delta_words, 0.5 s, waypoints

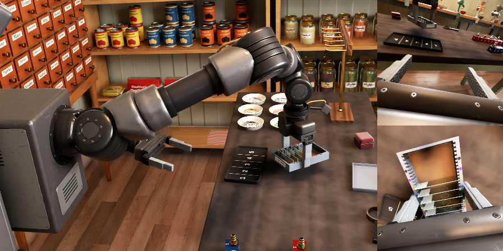R 247 689 1188, 0 100 0, 41 0 -91, 86. L -86 697 1240, 89 18 -43, -44 0 -90, 110. Camera 745, -3 43 90, 100 8 0

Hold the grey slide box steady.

R left 50 ccw 32 close 7 L up 1 tipaway 0
